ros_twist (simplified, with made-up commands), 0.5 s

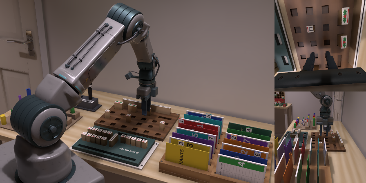R 624 168 874, 0 0 -100, 92 40 0, 31. Base. Camera -272 -719 1532, 63 66 -41, 73 -69 1

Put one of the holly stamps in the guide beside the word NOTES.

twist: {linear: {x: 0.093, y: 0.091, z: -0.018}, angular: {x: -0.01, y: 0.00, z: -0.02}}
gripper: {position: 0.031}
cmd_vel: {linear: {x: 0.000, y: 0.000}, angular: {z: 0.000}}
